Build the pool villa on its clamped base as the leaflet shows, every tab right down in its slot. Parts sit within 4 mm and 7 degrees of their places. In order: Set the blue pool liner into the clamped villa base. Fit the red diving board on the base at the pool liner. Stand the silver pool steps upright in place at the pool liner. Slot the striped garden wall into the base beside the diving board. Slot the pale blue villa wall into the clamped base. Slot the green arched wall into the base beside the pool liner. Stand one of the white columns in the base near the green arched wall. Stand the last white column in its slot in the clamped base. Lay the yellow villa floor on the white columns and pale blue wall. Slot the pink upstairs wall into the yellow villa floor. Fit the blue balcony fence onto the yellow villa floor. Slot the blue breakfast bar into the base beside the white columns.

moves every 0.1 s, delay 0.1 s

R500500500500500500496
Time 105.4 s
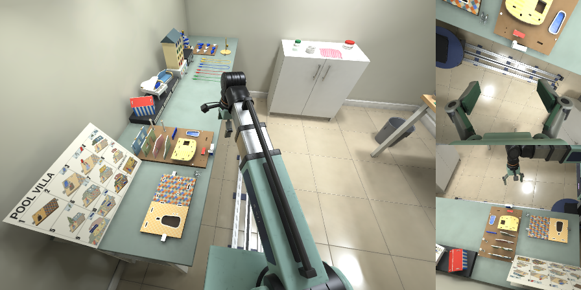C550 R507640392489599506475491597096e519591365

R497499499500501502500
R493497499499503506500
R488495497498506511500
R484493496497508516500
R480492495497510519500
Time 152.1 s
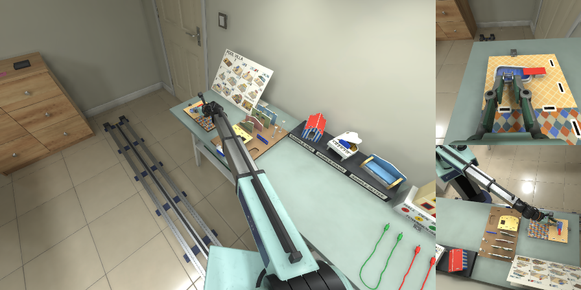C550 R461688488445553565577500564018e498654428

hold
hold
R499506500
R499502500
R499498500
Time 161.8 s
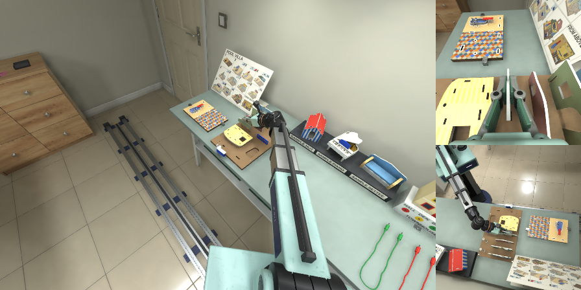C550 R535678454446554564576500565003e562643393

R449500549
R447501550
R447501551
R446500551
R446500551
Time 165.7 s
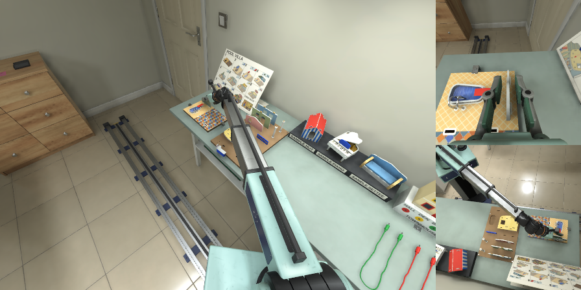C550 R476681511446554564576500564024e510647450

R525470489
R540475482
R554481476
R562485473500500499500
R565489471499500499500
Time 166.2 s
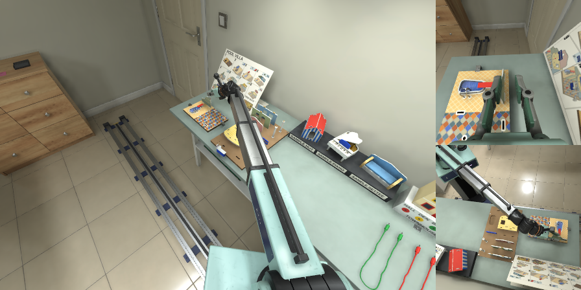C550 R487669507446554564577500564024e520636445

R567492471498500499500
R568494471498500498500
R568495471498500498500
R568496470498500498500
R568497470498500498500
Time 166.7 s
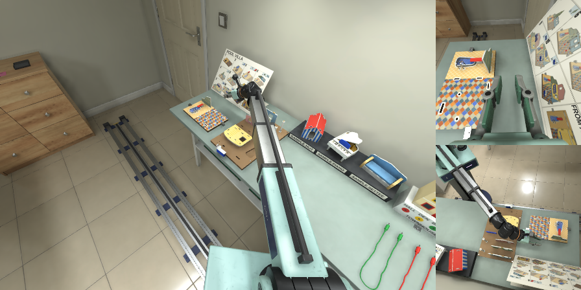C550 R514665495447556563576500564024e544632434

R568498470498500498500
R568498470498500498500
R568499470498500498500
R568500470498500499500
R568501470498500499500
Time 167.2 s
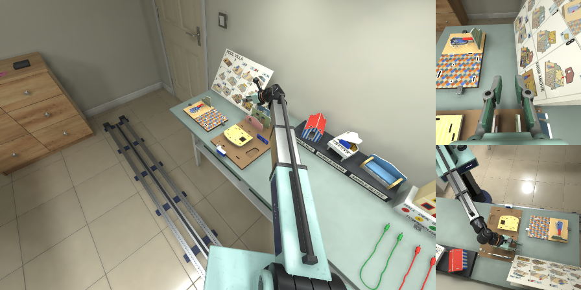C550 R542664482448559562576499564024e568630422

R567502471
R562504473
R554506477
R539509484
R524511491
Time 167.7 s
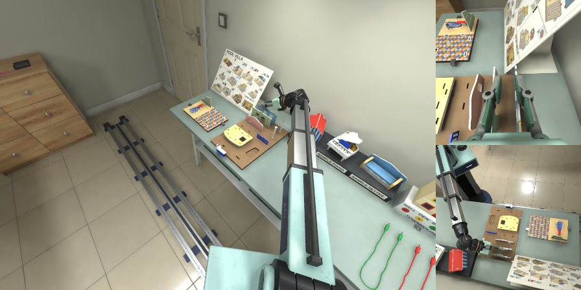C550 R568665471449561561576500564024e590630412

R512509497
R505506499
hold
hold
hold
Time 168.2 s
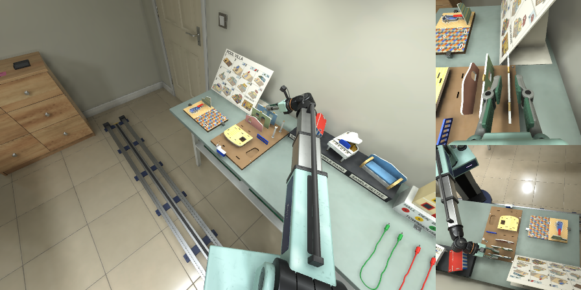C550 R574668468449561561576500565024e596632410

R498507503
R496513505
R494518507
R494518507
R494517507
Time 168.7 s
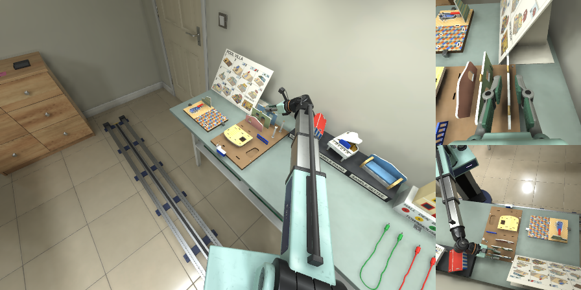C550 R574672470449561561576500564024e595635412

R495515506
R497511504
hold
hold
hold
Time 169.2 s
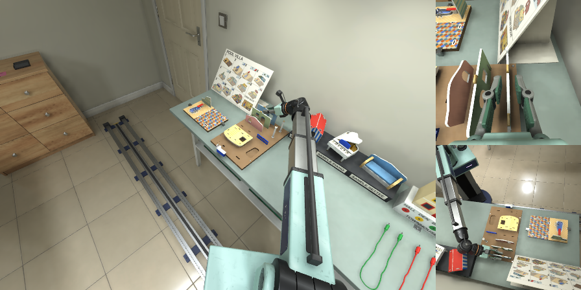C550 R572677472449561561576500564024e593640414

hold
R500500500500500500476
hold
hold
hold
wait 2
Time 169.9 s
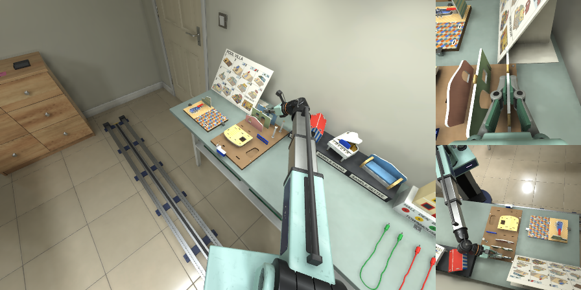C550 R572677472449561561576500564003e593640414

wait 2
R500492500
R500483500
R500469500
R499458500
R496446501
R489440502
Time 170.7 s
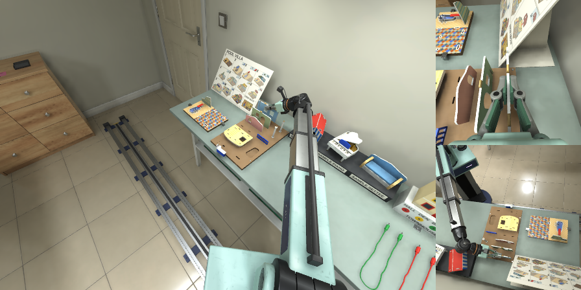C550 R572669472449561561576500564003e593633414

R475440505
R460447507
R446458510
R437470512
R431481513
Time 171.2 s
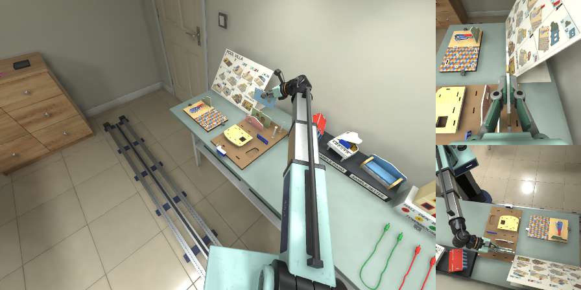C550 R561647474449561561576500564003e583613415

R428490514
R427498514
R427503514
R428509514
R428513514
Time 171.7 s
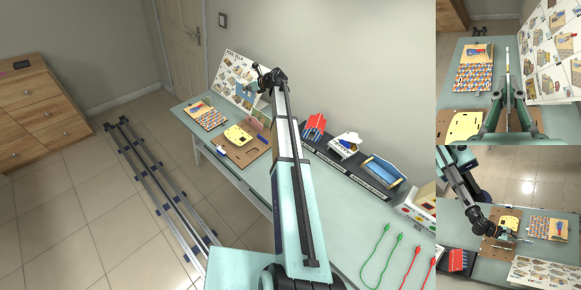C550 R532643480449561561576500564003e558610420

R430517513
R432521512
R442524511
R454528509
R471536505
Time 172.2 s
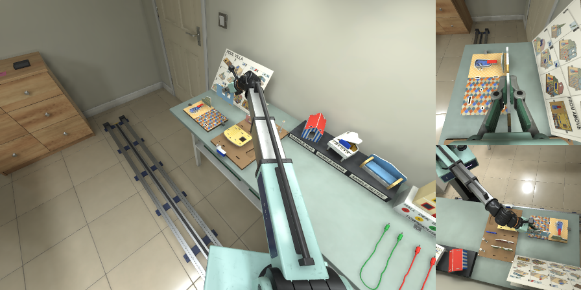C550 R504650485449561561576500564003e534616426

R485544502
R495546501
R499545500
R500538500
R501530500
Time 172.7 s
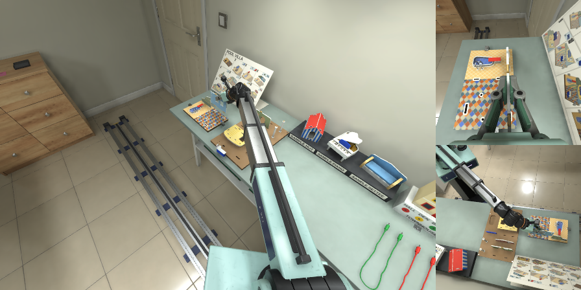C550 R496664487449561561576500564003e527631427

R501519500
hold
hold
R500501499
hold
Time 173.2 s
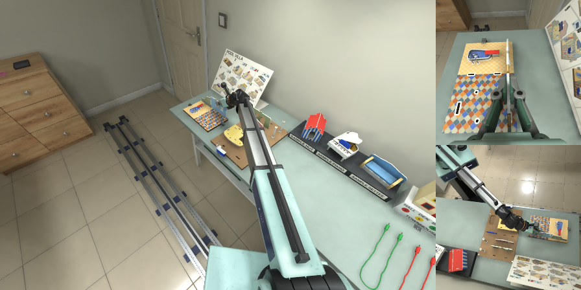C550 R497674487449561561576500565003e528637427

hold
R500500500
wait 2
R500501500
R500503500
R500505500
R500506500
R500506500
